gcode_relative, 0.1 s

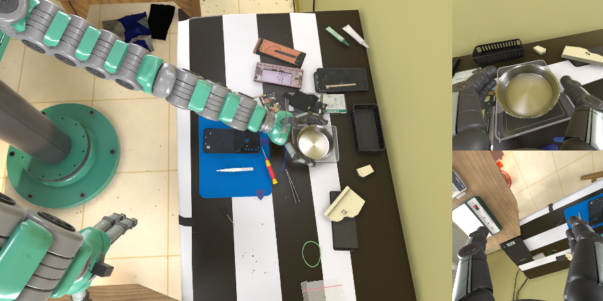R 669 -410 1028, 0 0 -100, 21 98 0, 126, tips 0 -75 146, 12 74 147, -12 74 147. L 1070 -21 740, 93 -8 -36, -12 -99 -10, 107, tips 0 64 145, 12 -58 147, -12 -62 146. Camera 874 -383 1651, -5 31 -95, 99 16 0

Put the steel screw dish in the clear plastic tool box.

T2 G91 G1 X0.0 Y0.0 Z0.0 A0.0 B0.0 C0.0 S107.7
T2 M100 (thumb) 0.0 0.9 0.0
T2 M100 (index) 0.0 -1.9 -0.9
T2 M100 (middle) 0.0 -2.2 0.0
